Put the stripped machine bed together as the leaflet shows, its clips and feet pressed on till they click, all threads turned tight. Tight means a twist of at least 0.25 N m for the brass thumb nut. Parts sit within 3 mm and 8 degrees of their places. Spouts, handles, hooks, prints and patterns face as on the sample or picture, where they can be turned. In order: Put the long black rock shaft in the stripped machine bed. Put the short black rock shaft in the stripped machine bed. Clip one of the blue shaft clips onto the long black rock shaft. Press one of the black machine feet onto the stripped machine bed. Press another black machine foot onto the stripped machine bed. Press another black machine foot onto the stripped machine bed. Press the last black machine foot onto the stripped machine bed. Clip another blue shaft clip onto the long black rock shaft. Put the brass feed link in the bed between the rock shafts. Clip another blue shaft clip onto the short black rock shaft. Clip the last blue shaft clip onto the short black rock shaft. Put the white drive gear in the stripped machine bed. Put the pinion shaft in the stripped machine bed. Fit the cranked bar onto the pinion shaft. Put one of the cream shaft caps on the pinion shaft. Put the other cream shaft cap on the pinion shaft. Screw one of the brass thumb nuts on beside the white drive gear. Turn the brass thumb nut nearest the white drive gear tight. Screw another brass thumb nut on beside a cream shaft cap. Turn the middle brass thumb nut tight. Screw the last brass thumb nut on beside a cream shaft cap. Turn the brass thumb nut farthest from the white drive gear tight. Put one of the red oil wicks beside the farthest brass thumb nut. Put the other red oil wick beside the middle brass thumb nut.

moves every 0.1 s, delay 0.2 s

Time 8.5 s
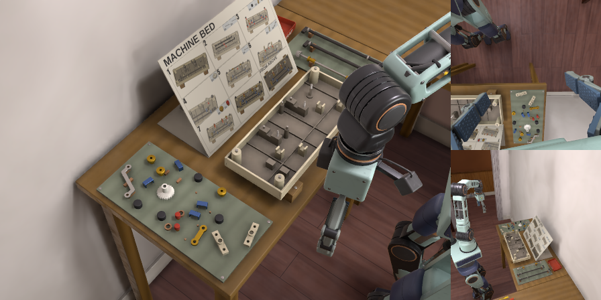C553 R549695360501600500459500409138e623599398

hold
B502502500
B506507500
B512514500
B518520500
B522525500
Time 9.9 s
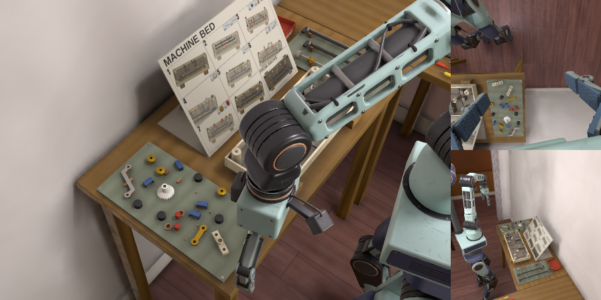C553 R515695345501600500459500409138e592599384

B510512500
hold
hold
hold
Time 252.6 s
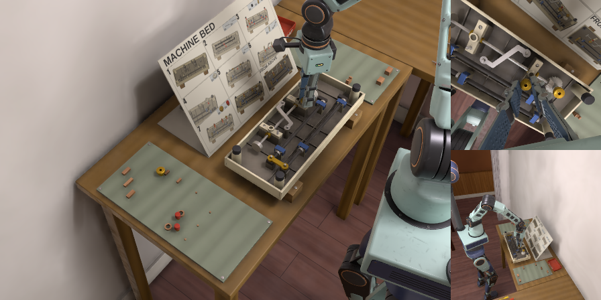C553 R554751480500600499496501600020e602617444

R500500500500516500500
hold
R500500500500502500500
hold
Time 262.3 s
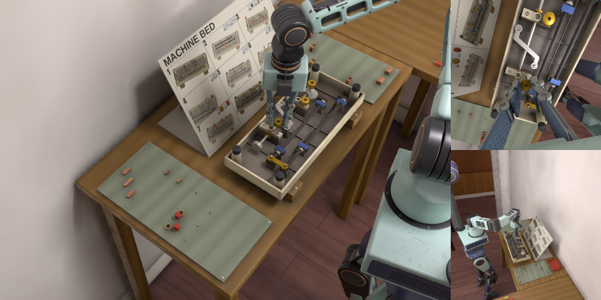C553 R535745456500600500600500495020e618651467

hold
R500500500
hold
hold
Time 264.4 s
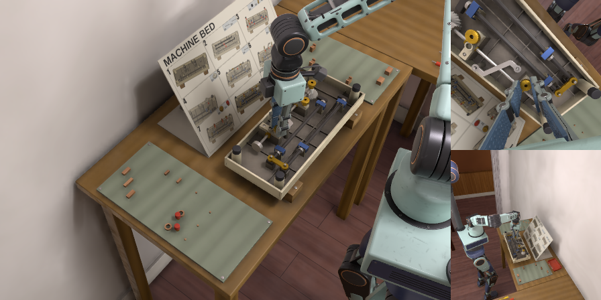C553 R535750455500600500526500403020e614643465

R500501500500555500500
R500500500500556500500e490482489
R500500500500556500500
R500500500500554500500e488483488
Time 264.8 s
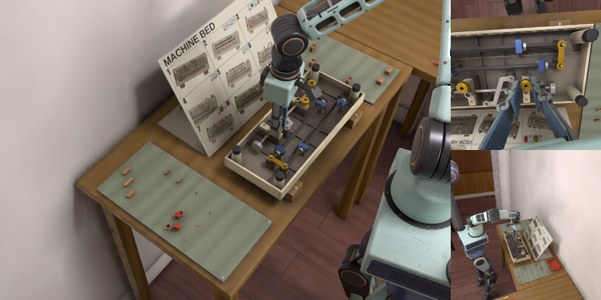C553 R535750455500600500437500422020e609634459

R500500500500554500500
R500500500500555500500e487483486
R500500500500554500500
R500500500500554501500e486484485
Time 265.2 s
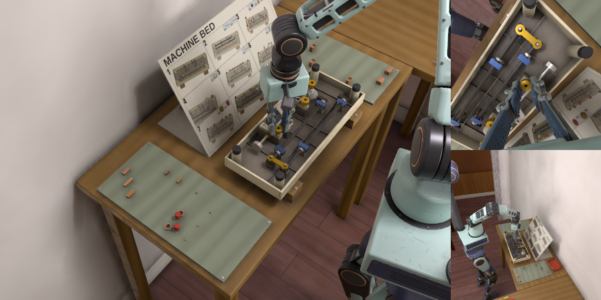C553 R535750455500600500400500494020e603626453

R499500500500554500500
R499500500500554500500e484486484
R499500500501555500500
R499500500500555500500e484488485
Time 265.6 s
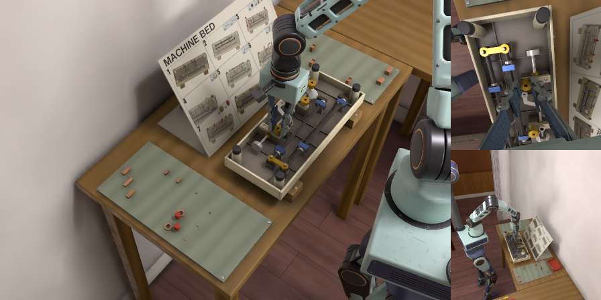C553 R535750455500600499427500569020e597619446

R499500500500551500500e481487482
R499500500501530500500
R499499500501510500500
hold
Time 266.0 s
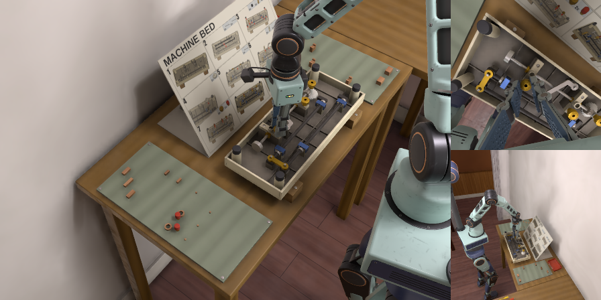C553 R535751455500600500485500599020e591615440

hold
R499500500500500500510
hold
hold
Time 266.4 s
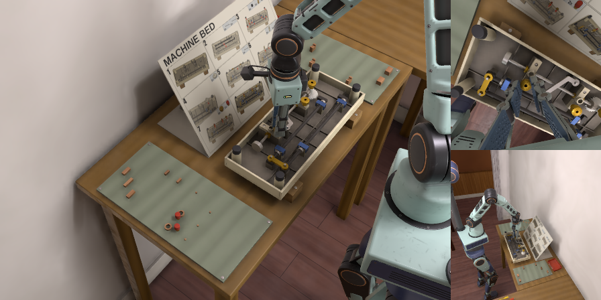C553 R535751455500600500489500599020e590614439

hold
R501500500500487500500e499498497
R500500500500465500500
R500500500500450500500
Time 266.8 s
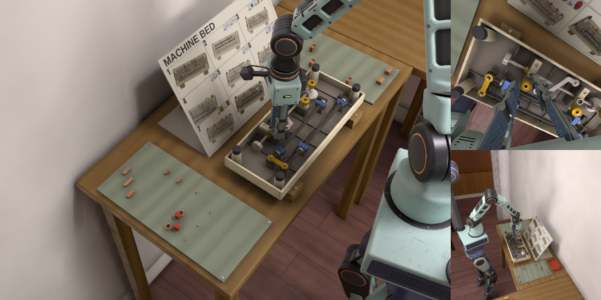C553 R535751455500600500487500599030e589614439

R501500501500446500500
R501500500500445500500e516511516
R500500499500445500500
R500500500500446500500e517514517
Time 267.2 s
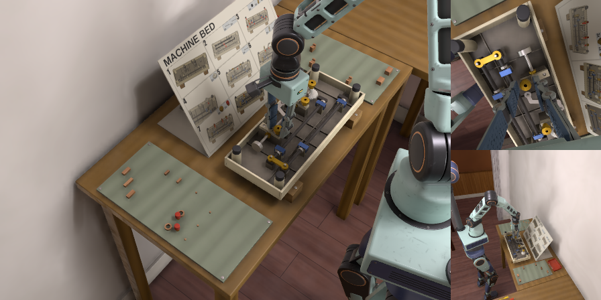C553 R535750455500600500417500555030e595617444

R500500500500445500500
R500500501500445500500e516517517
R500500500500445500500
R500501500500445500500e515519516
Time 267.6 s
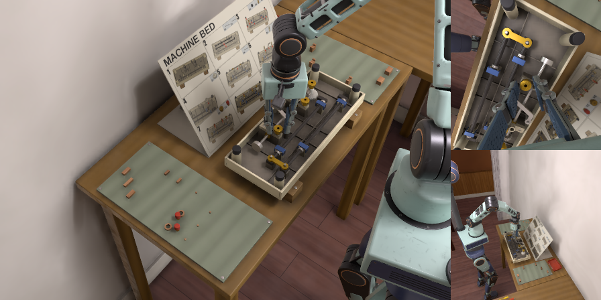C553 R535750455500600500401500487030e600621449

R500501500500445499500
R500500500500446500500e512519514
R500500500500445500500e513520514
R501500500500445500500
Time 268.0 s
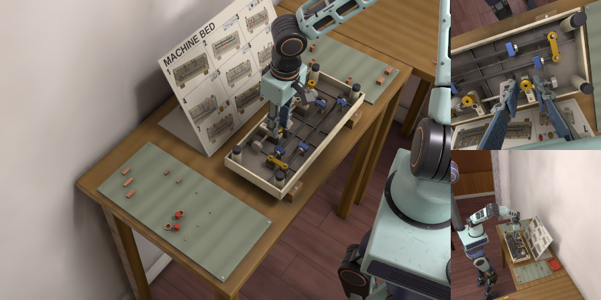C553 R535750455500600500444500417030e606629456

R500500500500445500500e510519512
R499500499500445500500
R500501500500446500500e508519510
R500501500501445500500
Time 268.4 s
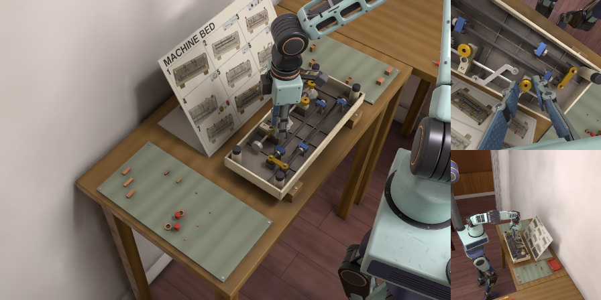C553 R535750455500600499524499403030e612638461

R500500500501446500500e507518508
R500500500500445499500
R500500500500445499500e505517508
R500500500500445500500
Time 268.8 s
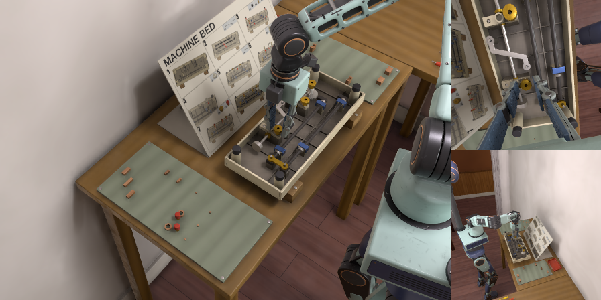C553 R535750455500600500588500452030e615645465

R500500499500445500500e506516506
R500500500500445500500
R500500500500446500500e504514505
R500500500500444500500
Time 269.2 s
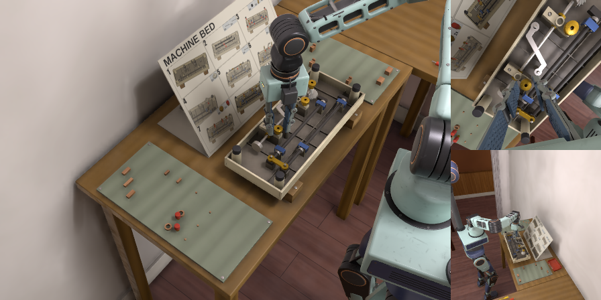C553 R535750455500600500591500542030e617654469

R500500500500444500500e503514504
R500500500500445500500e505522506
R500500500500445500500e504523506
R500500500500457500500
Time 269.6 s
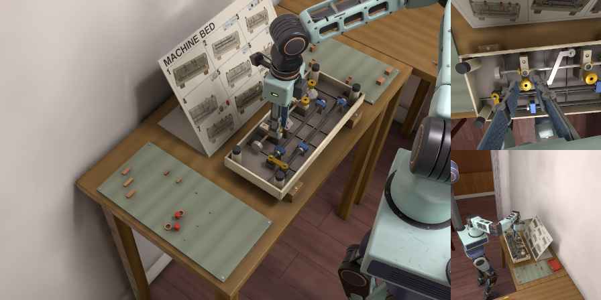C553 R535750455500600500539500592030e619659470

R500500500500480500500
R500500500
hold
R500500500500500500500
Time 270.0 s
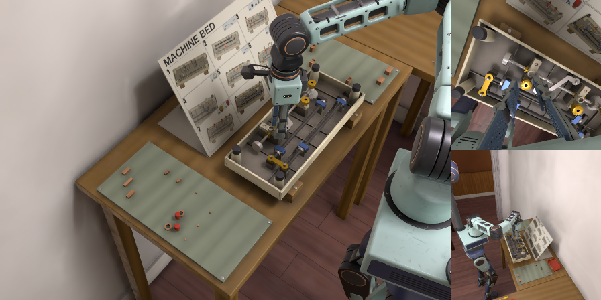C553 R535750455500600500490500600030e620665472

hold
hold
R500500500500500500470
hold
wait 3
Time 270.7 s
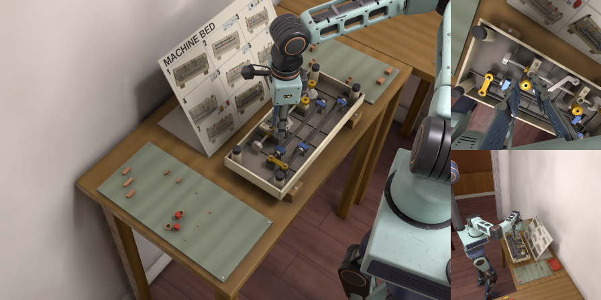C553 R535750455500600500490500599021e620665472

hold
hold
hold
R500500500500513500500e499500500
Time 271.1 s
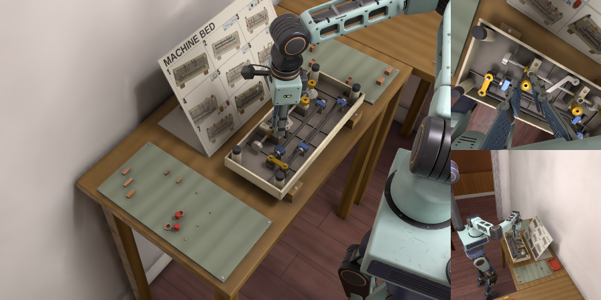C553 R535750455500600500490500599020e620665472

R500500500500535500500
R500500500500550500500e499491498
R500500500500554500500
R500500500500554500500e497488497
